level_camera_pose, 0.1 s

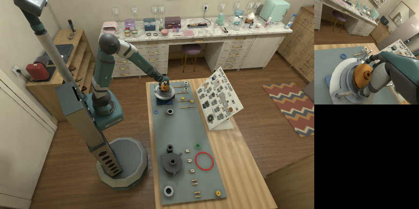R 52 883 889, -1 100 -1, 86 1 52, 46, tips 4 4 124, 28 87 126, 6 44 69. Base. Camera 1921, 0 78 63, 100 0 0
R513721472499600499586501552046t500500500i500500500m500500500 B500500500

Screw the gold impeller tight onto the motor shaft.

R513721472499600499586501551032t514515500i489487500
